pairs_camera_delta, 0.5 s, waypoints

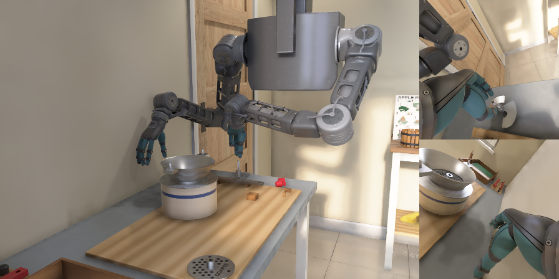R -197 68 1327, 2 98 19, -45 18 -87, 96, tips 15 -12 123, 21 106 124, 4 106 125, -13 107 122. L 118 55 1441, 4 98 19, 3 19 -98, 28, tips 15 -25 124, 24 -68 126, 6 -68 125, -10 -40 66. Base. Camera 449, -2 -98 -19

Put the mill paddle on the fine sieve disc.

R: position x=+0 y=+0 z=+0 | L: position x=-2 y=+61 z=+24 rotation rx=-0.1 ry=-0.9 rz=+0.4 grip=+1 thumb thumb_x=+0 thumb_y=+0 thumb_z=+0 middle middle_x=+0 middle_y=+0 middle_z=+0 ring ring_x=+0 ring_y=+0 ring_z=+0
